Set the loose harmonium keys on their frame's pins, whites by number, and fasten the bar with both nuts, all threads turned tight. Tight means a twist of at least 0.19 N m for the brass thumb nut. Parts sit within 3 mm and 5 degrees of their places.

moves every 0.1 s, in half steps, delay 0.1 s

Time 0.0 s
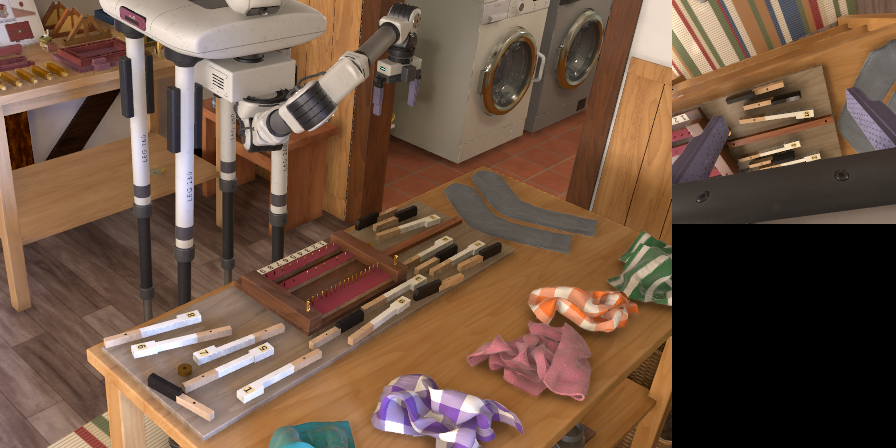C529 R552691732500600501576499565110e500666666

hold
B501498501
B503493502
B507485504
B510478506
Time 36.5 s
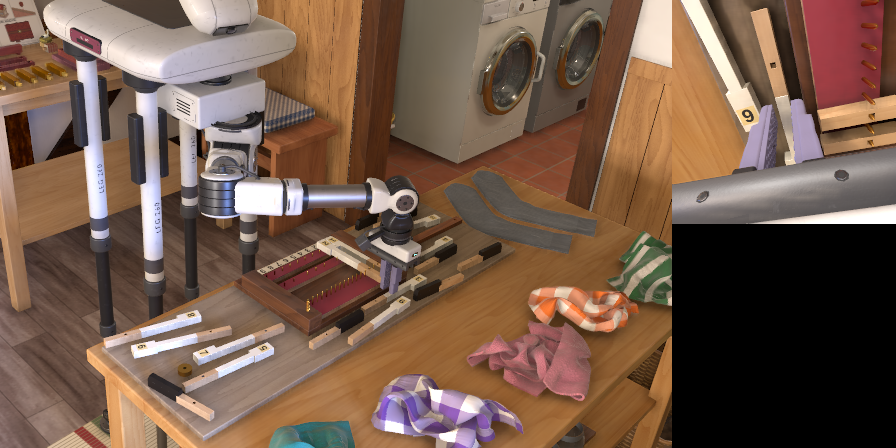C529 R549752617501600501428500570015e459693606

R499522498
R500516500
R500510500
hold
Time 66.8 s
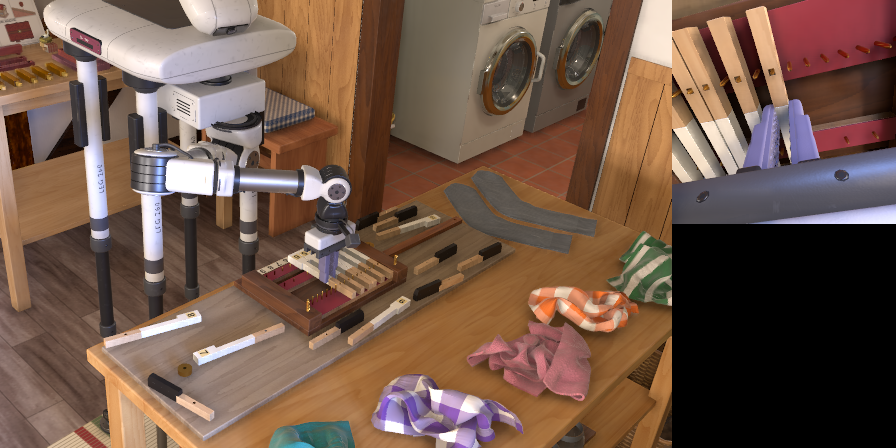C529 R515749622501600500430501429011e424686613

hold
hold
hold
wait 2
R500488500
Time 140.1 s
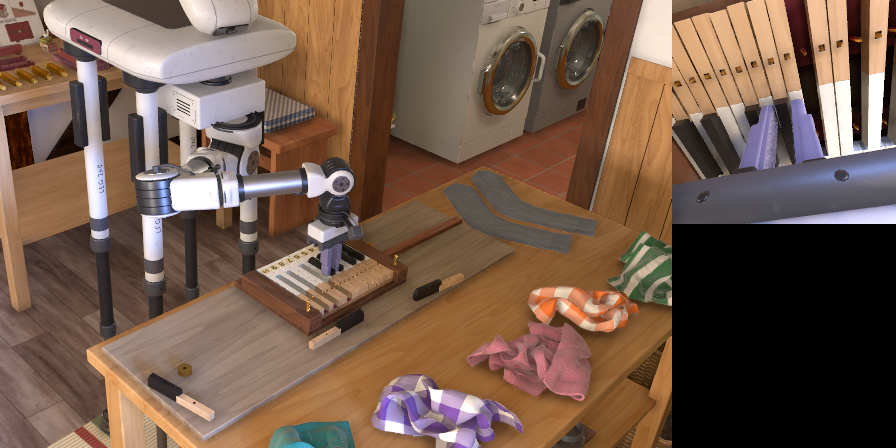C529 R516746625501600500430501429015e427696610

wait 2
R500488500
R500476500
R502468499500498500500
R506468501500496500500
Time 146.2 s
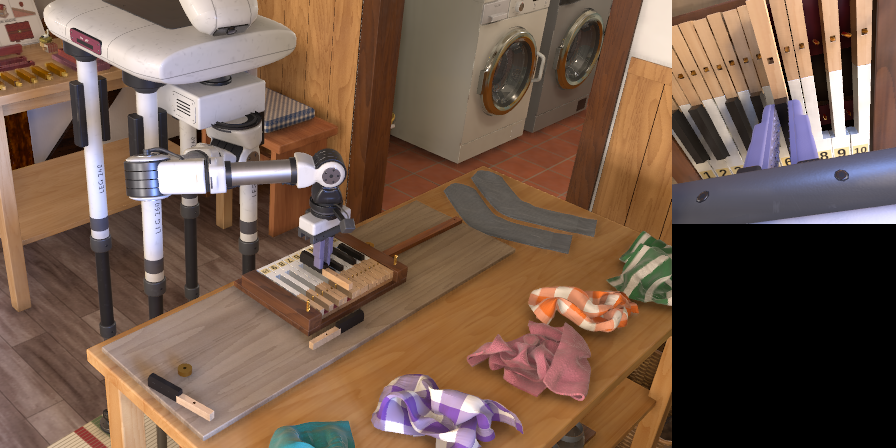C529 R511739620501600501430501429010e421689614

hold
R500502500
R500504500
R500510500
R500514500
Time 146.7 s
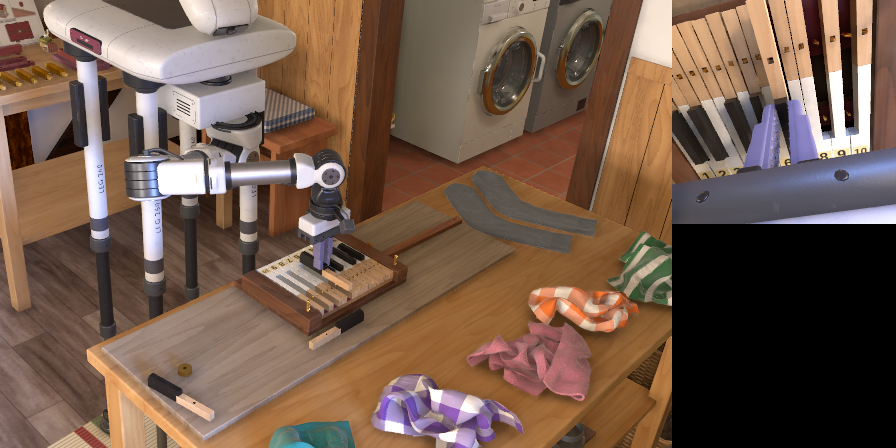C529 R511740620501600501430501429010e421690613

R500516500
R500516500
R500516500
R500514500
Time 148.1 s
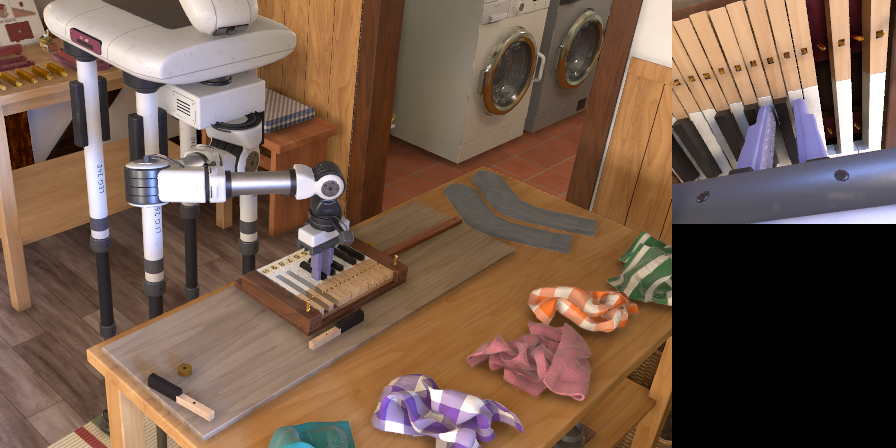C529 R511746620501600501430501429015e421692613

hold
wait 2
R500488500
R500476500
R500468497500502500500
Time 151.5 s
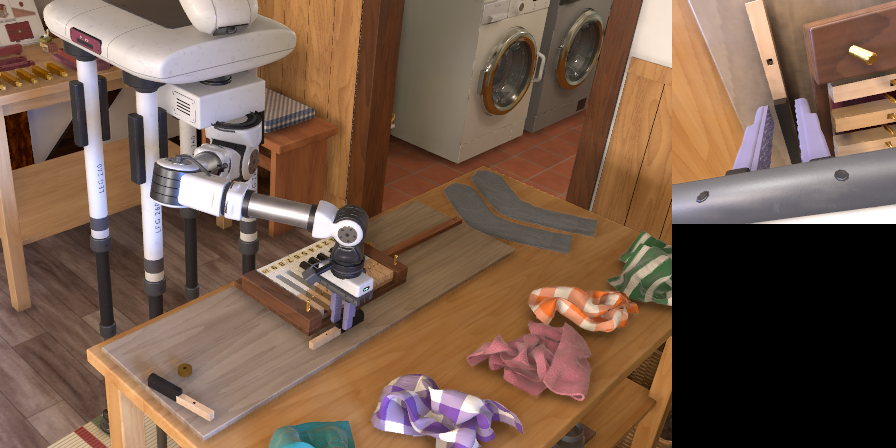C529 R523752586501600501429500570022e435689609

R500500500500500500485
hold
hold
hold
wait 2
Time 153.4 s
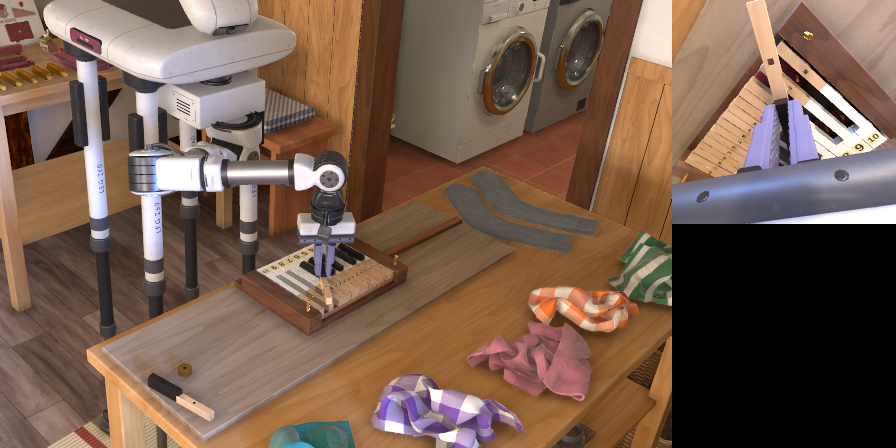C529 R511732604501600500404501474010e423686614

R468530546501420502500
R478534530502446499500
R490528516502472499500
R498516507
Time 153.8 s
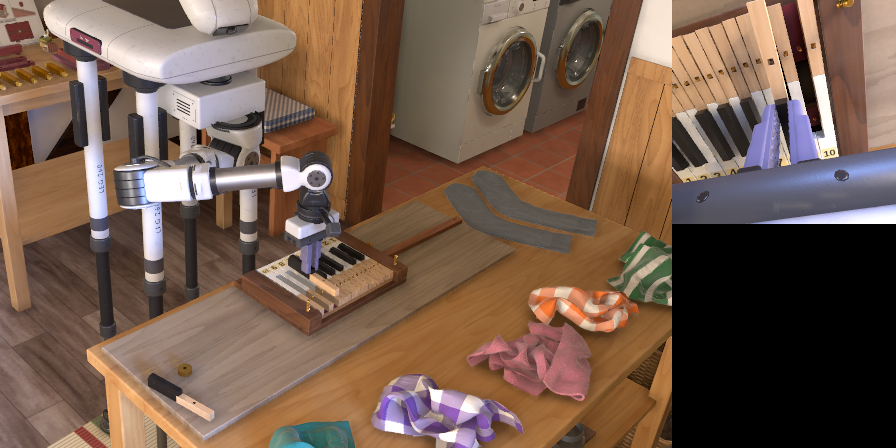C529 R505739613501600500429501429010e415696615

R501506502
hold
hold
R499502498
R499504498
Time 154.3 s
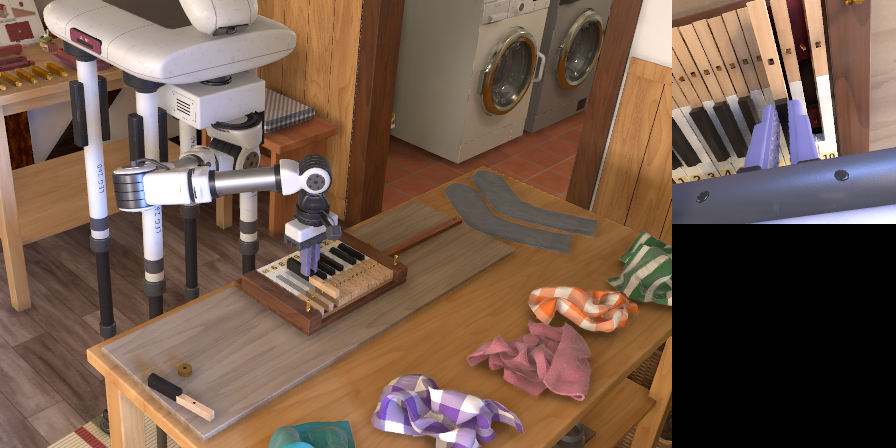C529 R505740613501600500430501429010e415696615

R497508500
R497512500
R500514500
R500516500
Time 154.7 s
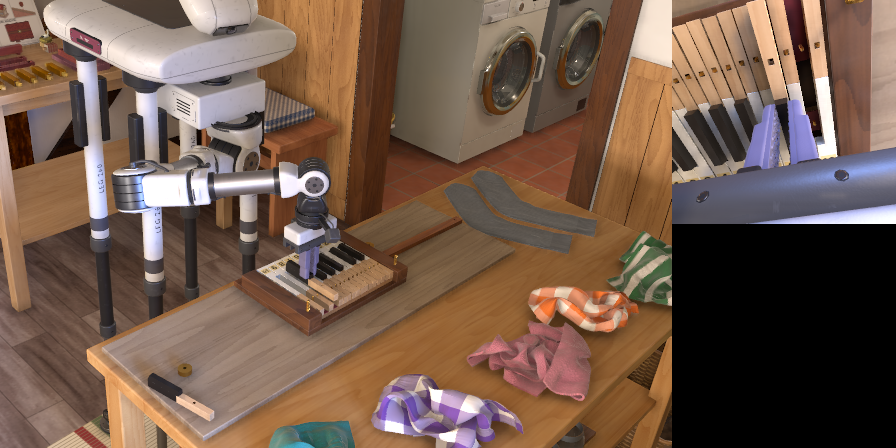C529 R504741613501600500430501429010e414697615

R500516500500498500500
R500516500
R500514500
R500512500
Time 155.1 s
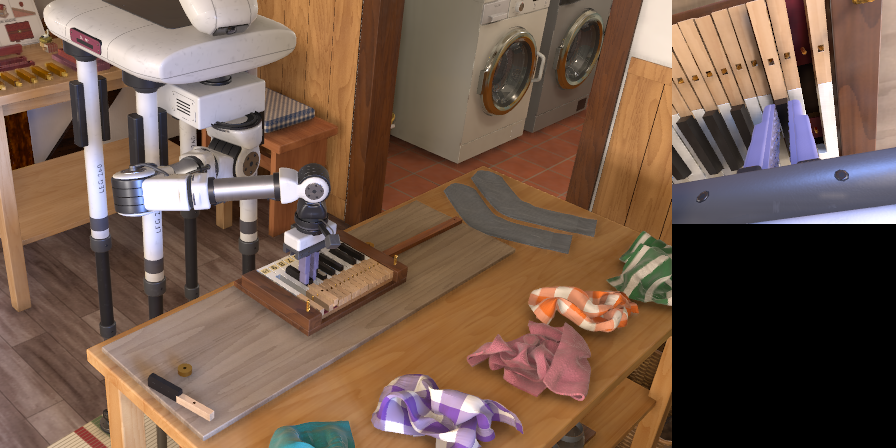C529 R504745613501600500430501428010e414699614

R500508500
hold
hold
R500502500500500500505
hold
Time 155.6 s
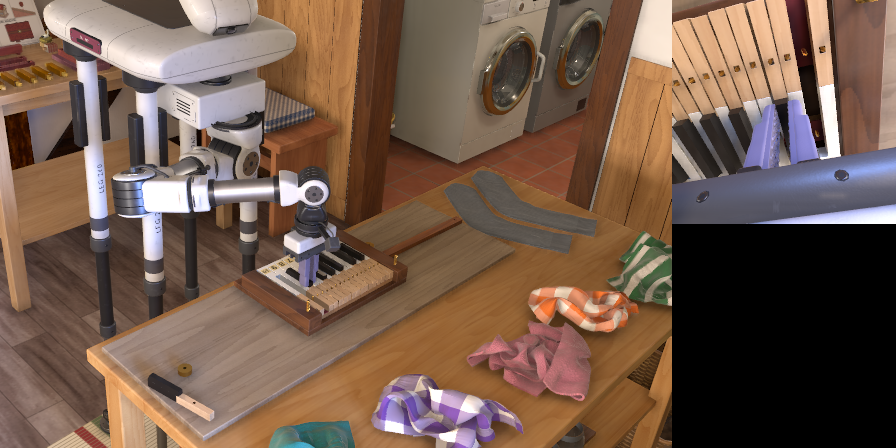C529 R504746613501600500430501428010e414699614

hold
hold
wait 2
R500486500
R499472498
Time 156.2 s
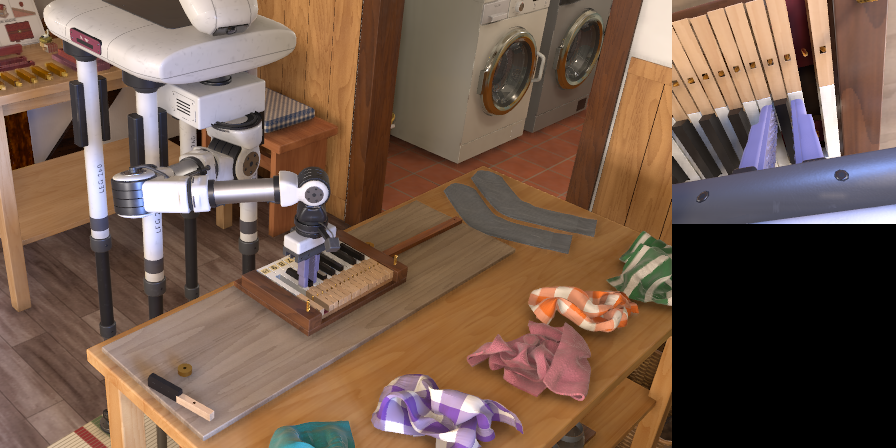C529 R504746613501600501430501428015e414699614

R495458494
R488456482500500500507e493470511
R469470455500498500500e480482516
R450488427500496500500e468496521
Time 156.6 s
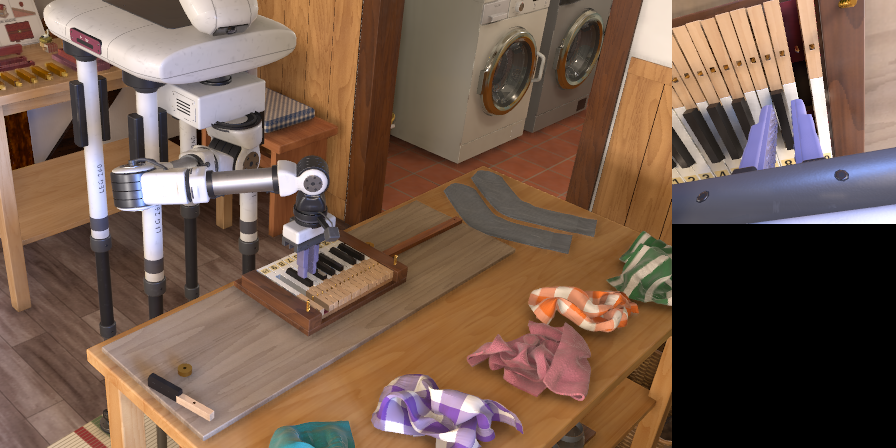C529 R503739611501600500430501428015e413695615

R435500406500494500500e455486531
R426500391500492500500e461486528
R422500386498492501500
R421502384498492501500
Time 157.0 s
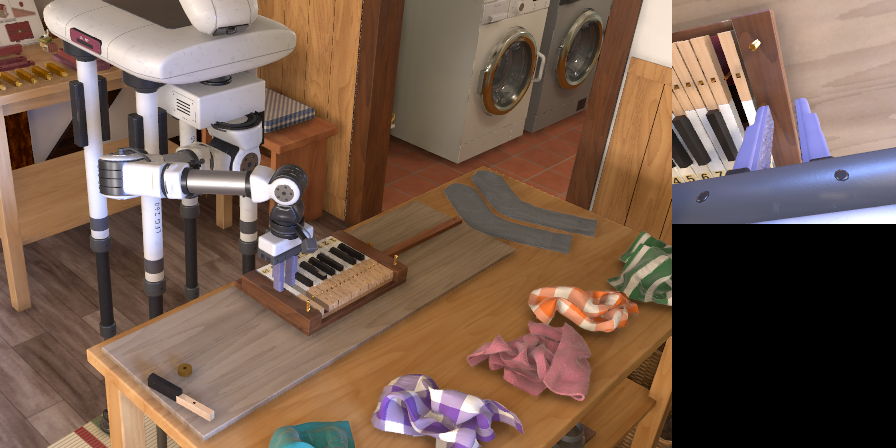C529 R488737589501600501434501425022e404693622

R422500383500492500500
R422500386500492500500
R422500386498492501500
R423502385498492501500
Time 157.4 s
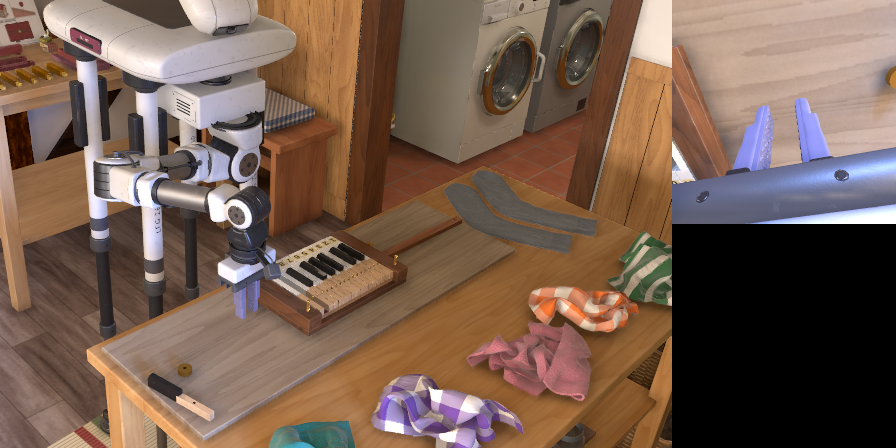C529 R473737567501600501438502422022e403695622

R423502385498494501500
R425502386498494501500
R432508396497492500500
R443516412497494500500
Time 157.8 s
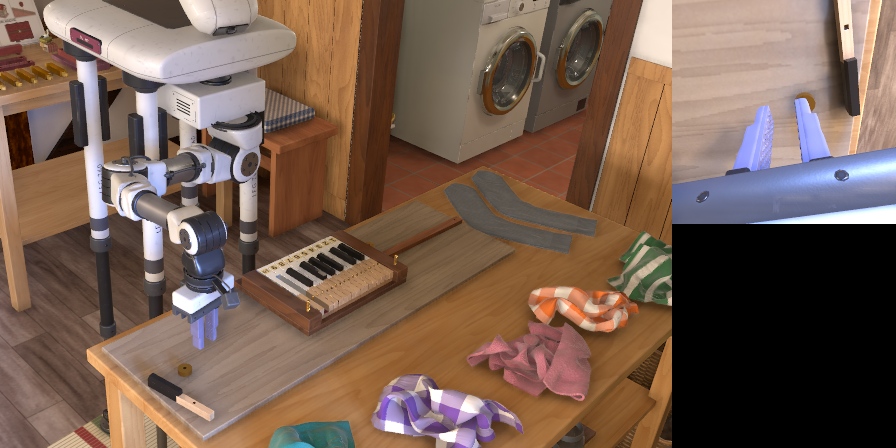C529 R455737540501600501442501418022e412697616

R462524443498496501500
R484524470
R497514487
hold
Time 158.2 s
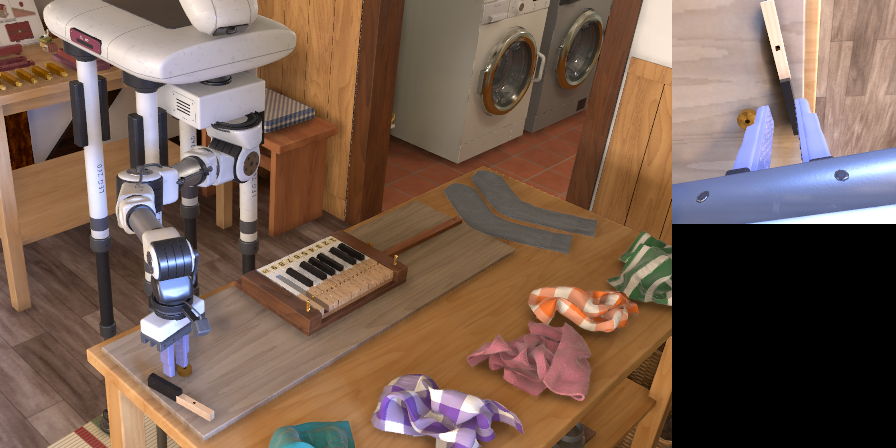C529 R448741530501600500445501417022e417698613

hold
hold
hold
R500508500
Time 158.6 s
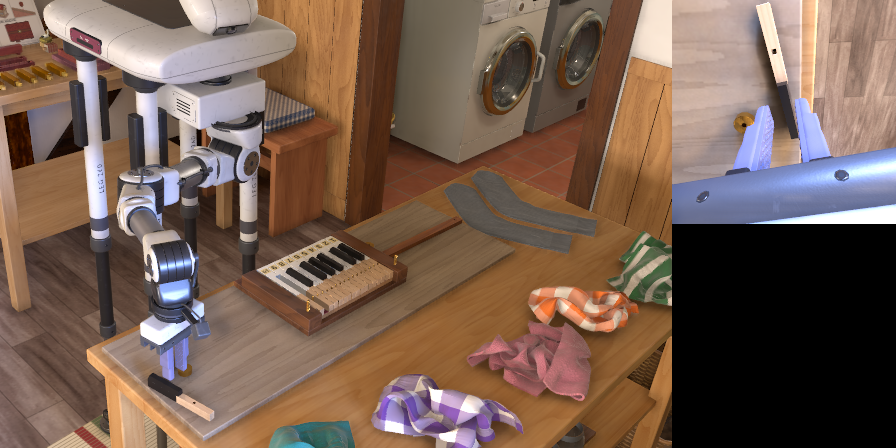C529 R448742529501600500445500417022e417699613

R500516500
R500524500
R500530500
R498532501
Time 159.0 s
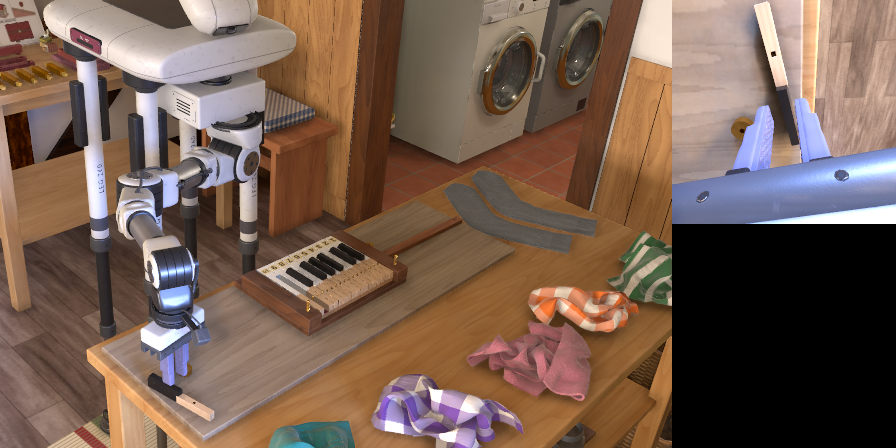C529 R448747529501600500445500417022e416701613

R499530498
R500526500
R501520502
R500510500
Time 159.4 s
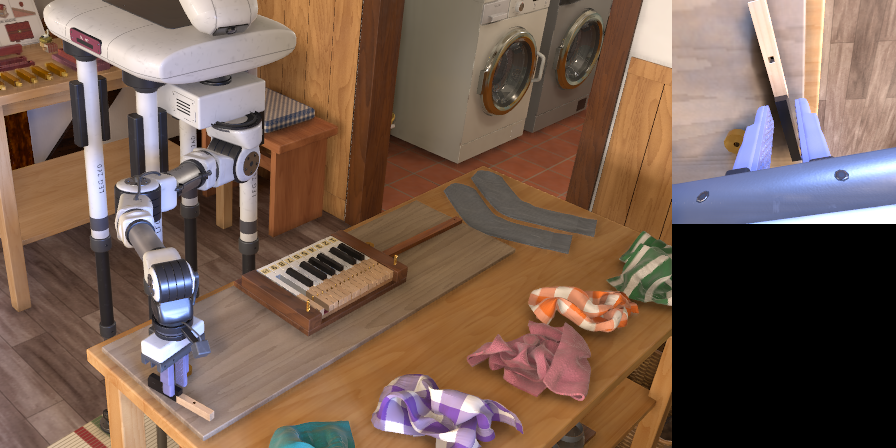C529 R448752529501600500444500417022e415703613

hold
hold
R500500500500500500485
hold
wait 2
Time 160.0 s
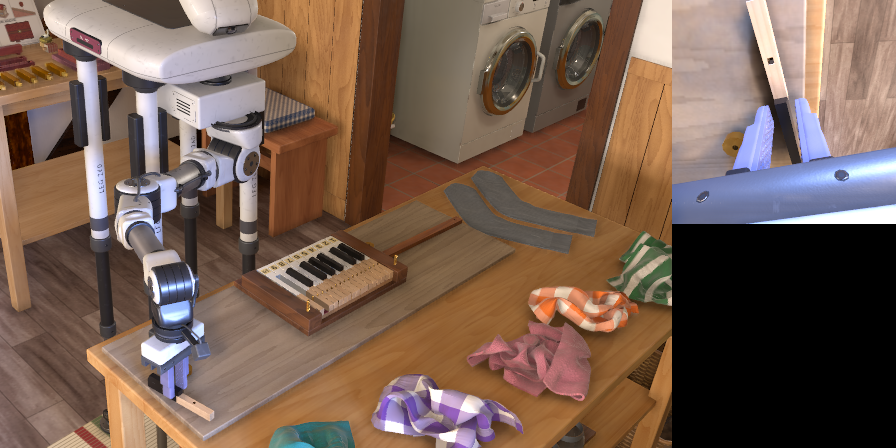C529 R448753529501600500444500417015e415704613

hold
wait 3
R501488502
R504470505
R515440522500502500500
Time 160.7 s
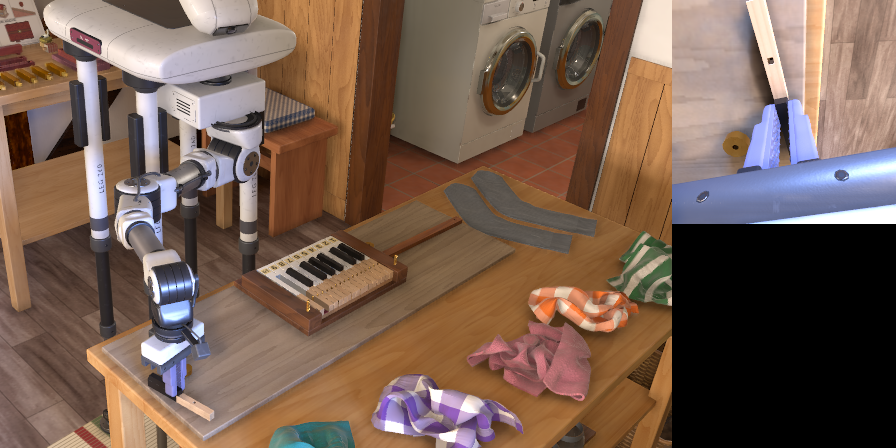C529 R448751529501600500444500417010e415703613

R528416544500504500500
R549412574500504500500
R564428597500506500500
R573456611500508500500e462464533
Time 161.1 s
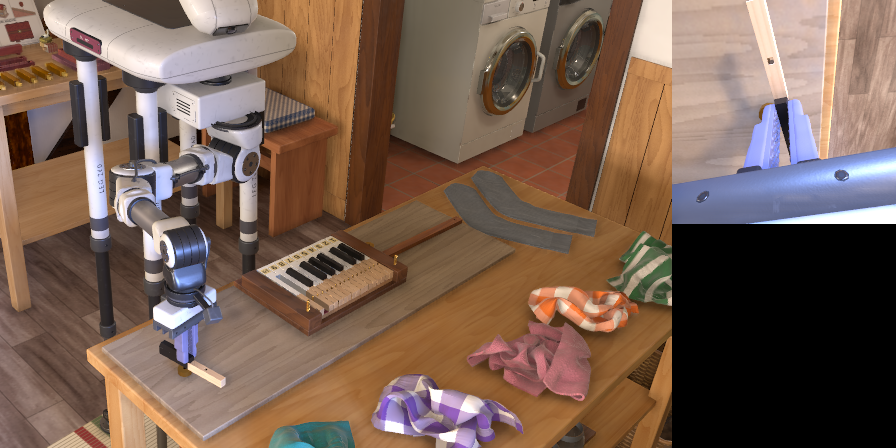C529 R456734541501600499442500418010e409694618

R575482617502508499500e467466532
R578498620502508499500e476470527
R579502619502508499500e484480518
R579502619502508499500
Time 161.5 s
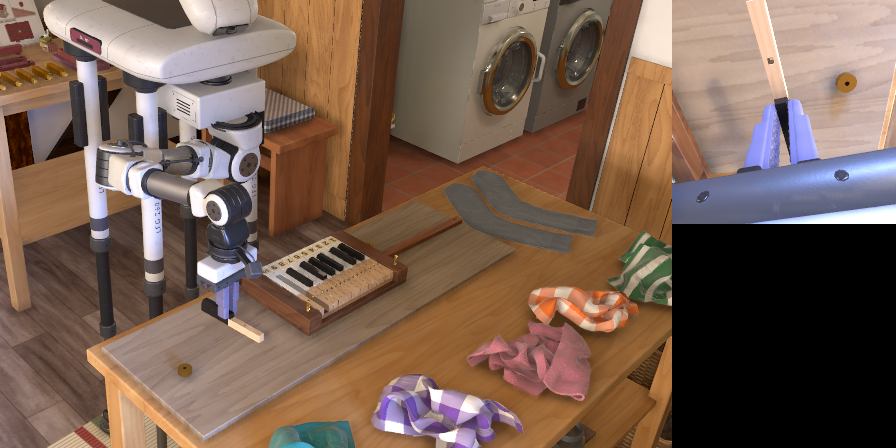C529 R472731566501600499438499422010e403687624

R579500619502510499500
R580500620502510499500e513490494
R579500616502508499500e523496487
R571502605503506498500
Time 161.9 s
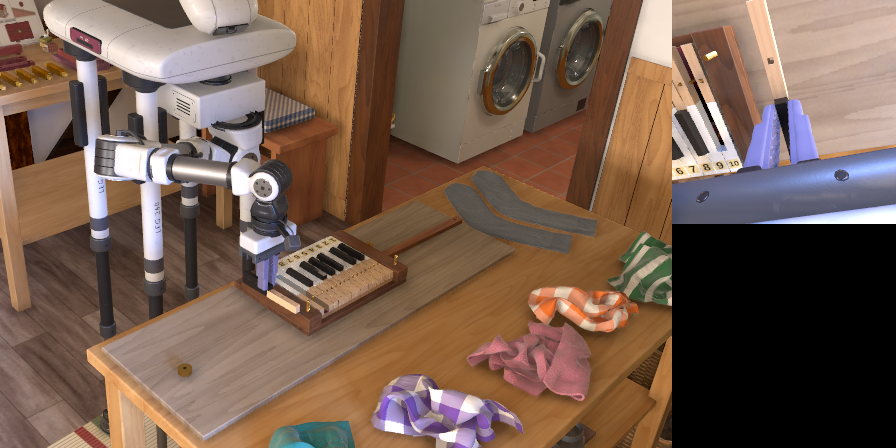C529 R488731591500600499433499426010e405685624

R560504588503506498500
R540520560502504499500
R523538533
R509542511
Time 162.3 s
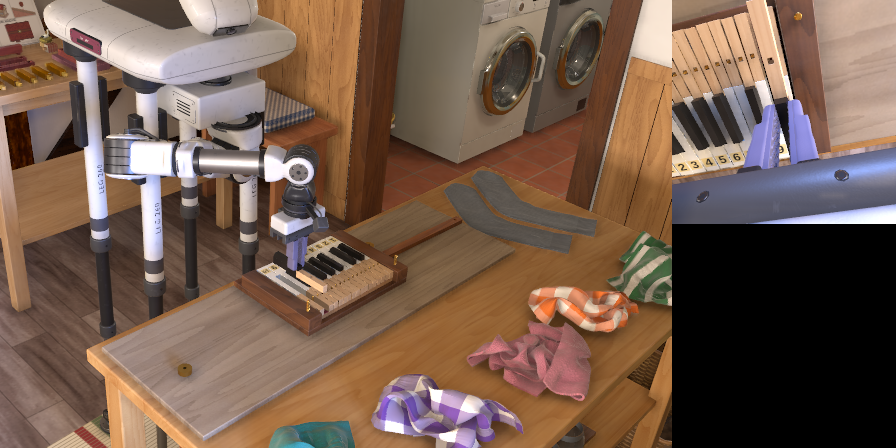C529 R499734607501600499430500428010e410683622

R502534503
R500518500
R500506500
hold
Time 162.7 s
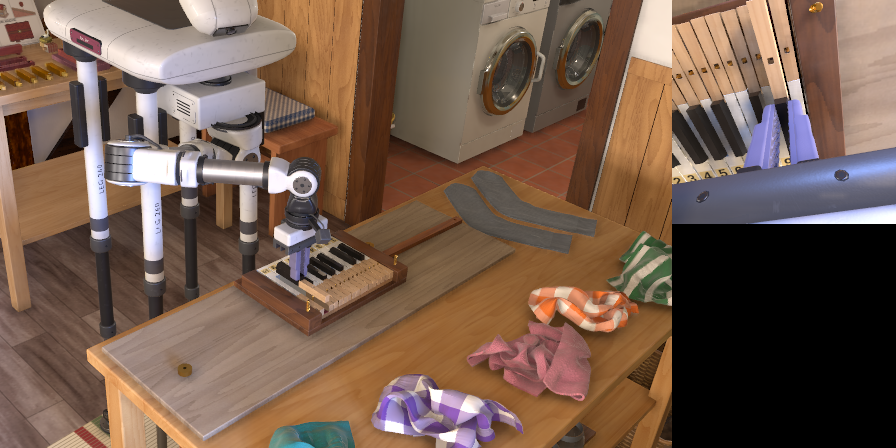C529 R499739608501600500430501428010e409685621

hold
R500502500
R500504500
R500508500
R500512500
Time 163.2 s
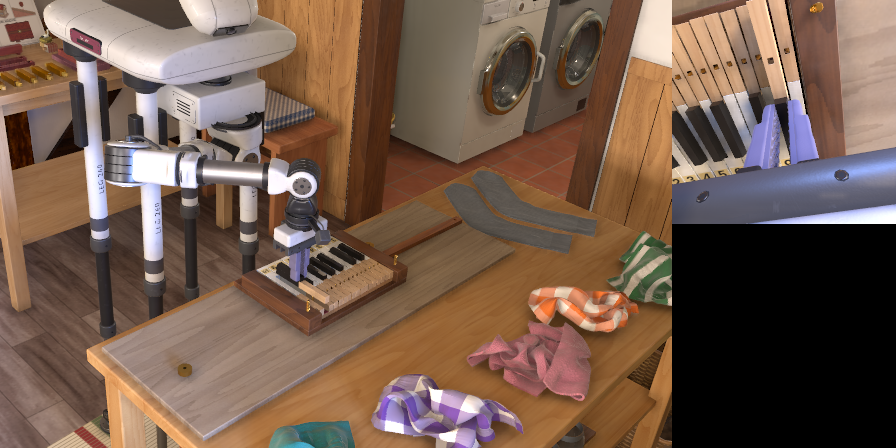C529 R499740608501600500430501428010e409686621

R500514500
R500516500
R500516500
R500516500
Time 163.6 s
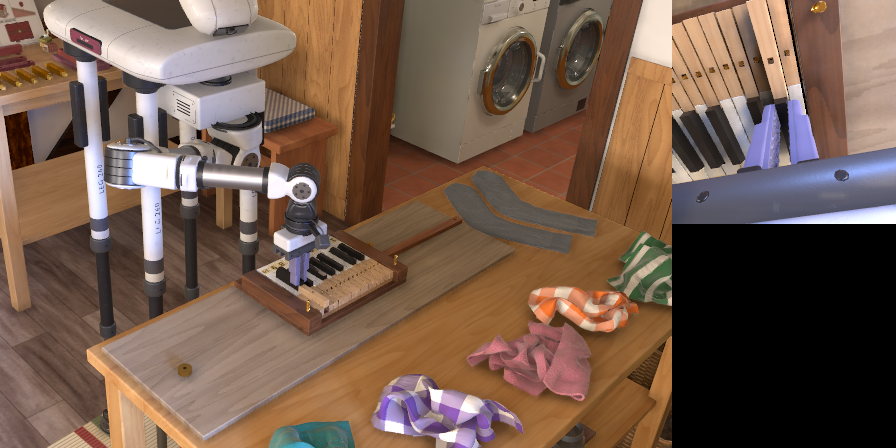C529 R499743608501600500430501428010e409687620

R500514500
R500512500
hold
R500502500
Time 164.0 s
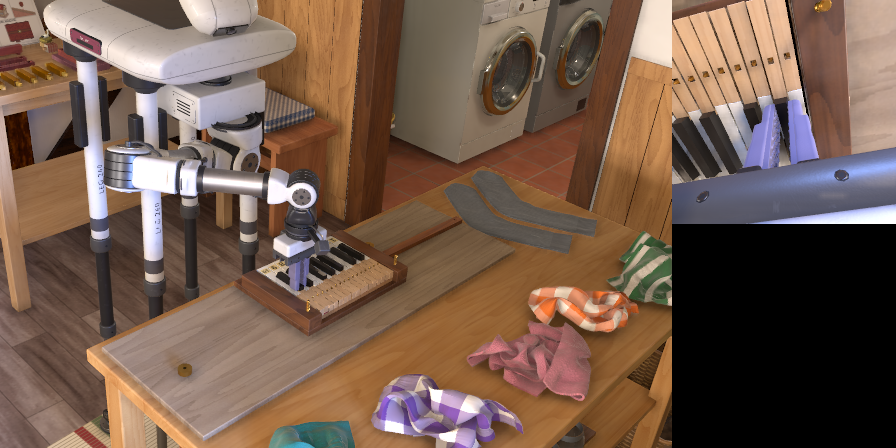C529 R499746608501600500430501428010e409688620

hold
hold
R500502500500500500505
hold
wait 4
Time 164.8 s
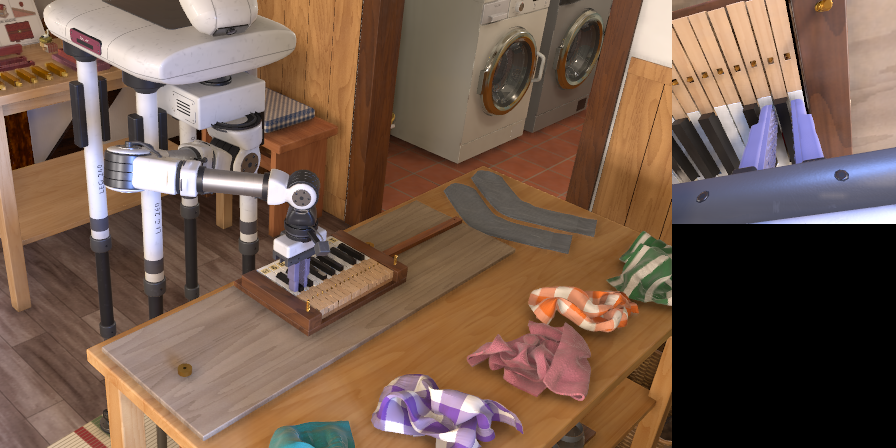C529 R499746608501600500430501428015e409688620

hold
hold
R500486500
R500472500
R502458503
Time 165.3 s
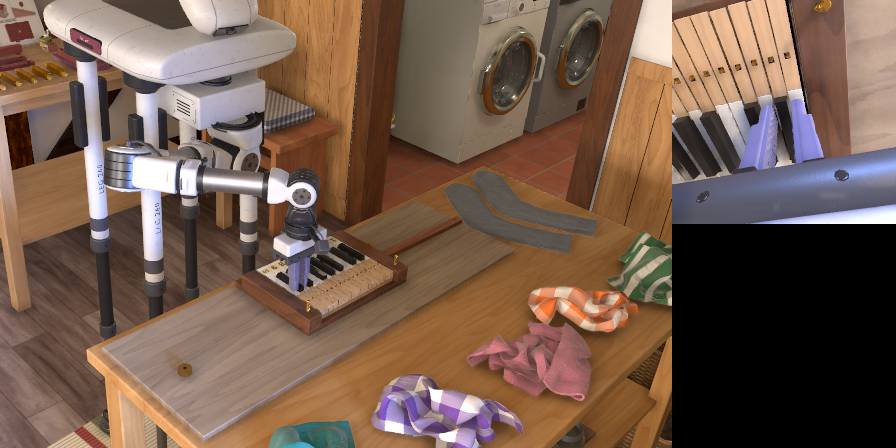C529 R499744608501600500430501428015e409687620

R509454508500496500518
R527468527500486500500
R550488550500476500500
R573500572500464500500
